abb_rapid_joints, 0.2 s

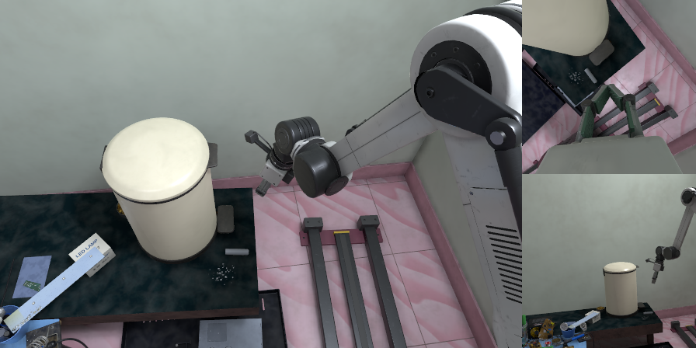R joints -25 50 155 13 80 -35, 610 327 471, 7 27 -96, 86 -51 -8, 0. Torso joints 20. Camera 56 389 1315, 58 -6 -81, -6 -100 3
MoveAbsJ [-24.7,49.9,154.7,12.7,79.6,-35.2], vmax, fine, tool0;
g_MoveTo 0.0;
Set_torso [20.0];

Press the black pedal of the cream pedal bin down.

MoveAbsJ [-25.9,57.6,156.5,16.1,78.9,-46.3], vmax, fine, tool0;
g_MoveTo 0.2;
